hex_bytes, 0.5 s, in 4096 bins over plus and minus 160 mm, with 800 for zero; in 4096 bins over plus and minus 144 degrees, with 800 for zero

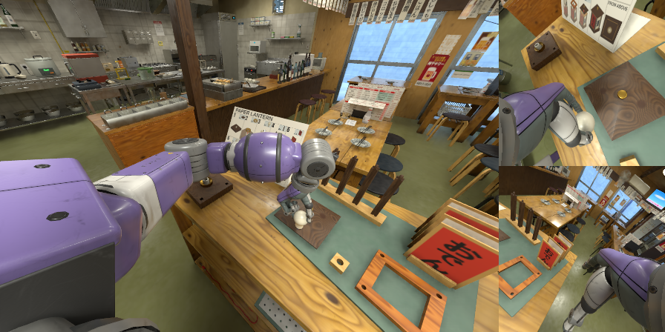R 505 202 -48, 0 100 0, 65 0 76, 96, tips 15 -12 123, 21 106 124, 4 106 125, -13 107 122. L 154 425 308, 34 88 -32, 64 -47 -61, 22, tips 15 -20 124, 15 -71 126, 6 -44 63, -10 -42 56. Base. Head 40 37. Camera 557, 0 60 80, 100 0 0

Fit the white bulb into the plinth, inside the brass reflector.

8008008008008008000008008008008008008008008008008008008007503474FD7FD873725ED2800800800800800800800800800800800800800800800800800
